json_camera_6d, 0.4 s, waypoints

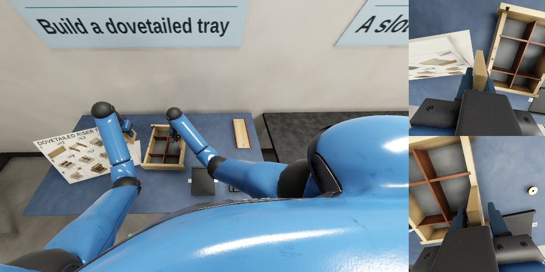R -143 21 834, 0 54 84, 100 3 -2, 44. L -411 -10 743, -6 40 92, 100 5 4, 19. Base. Camera 855, 0 -54 -84
{"right": {"position": [-0.143, 0.021, 0.834], "rotation": [0.031, -0.841, 0.540, 1.000, 0.026, -0.018], "gripper": 0.044}, "left": {"position": [-0.411, -0.010, 0.743], "rotation": [0.028, -0.916, 0.399, 0.998, 0.050, 0.044], "gripper": 0.019}, "base": [0.000, 0.000, 0.000]}

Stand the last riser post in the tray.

{"right": {"position": [-0.129, -0.031, 0.760], "rotation": [0.042, -0.914, 0.403, 0.990, 0.091, 0.105], "gripper": 0.036}, "left": {"position": [-0.338, -0.012, 0.782], "rotation": [0.023, -0.867, 0.497, 1.000, 0.026, -0.001], "gripper": 0.000}, "base": [0.000, 0.000, 0.000]}
